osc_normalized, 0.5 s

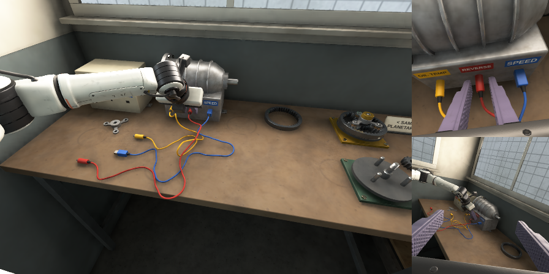R 316 -335 1205, 50 86 -7, 86 -49 14, 128. L 677 253 912, 64 9 -76, 13 -99 0, 30. Base. Head 18 42. Camera 150 25 1295, 71 22 -67, 30 -95 0

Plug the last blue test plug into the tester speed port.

[0.000, 0.000, 0.000, 0.000, 0.000, 0.000, -1.00, 0.008, 0.000, 0.000, 0.000, 0.000, 0.000, 0.53, 0.000, 0.000, 0.000, 0.000, 0.000]
